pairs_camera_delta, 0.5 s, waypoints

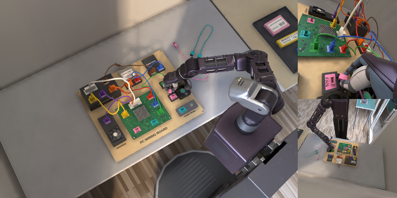R 99 -43 1715, 5 55 83, -98 -13 14, 2, tips 13 28 104, 14 49 105, 5 37 60, -8 34 53, -18 33 48. Base. Camera 1583, 3 -40 -92

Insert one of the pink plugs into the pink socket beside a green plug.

position x=+4 y=-6 z=-23 grip=-2 thumb thumb_x=+1 thumb_y=+11 thumb_z=-3 index index_x=+1 index_y=-10 index_z=-3 middle middle_x=+0 middle_y=+0 middle_z=-5 ring ring_x=+0 ring_y=+0 ring_z=-3 little little_x=+0 little_y=+0 little_z=-3 | base forward=+0 left=+0 turn_left=+0.0
